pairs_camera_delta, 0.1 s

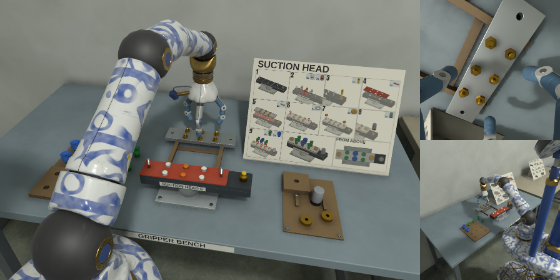R -23 -53 1042, -1 81 58, 18 -57 80, 92, tips 0 -54 146, 47 27 147, -47 27 147. Base. Camera 1494, 1 -81 -59

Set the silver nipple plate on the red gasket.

position x=-1 y=+1 z=+2 rotation rx=+0.3 ry=+0.0 rz=+0.0 grip=+1 thumb thumb_x=+0 thumb_y=+0 thumb_z=+0 index index_x=+0 index_y=+0 index_z=+0 middle middle_x=+0 middle_y=+0 middle_z=+0 | base forward=+0 left=+0 turn_left=+0.0
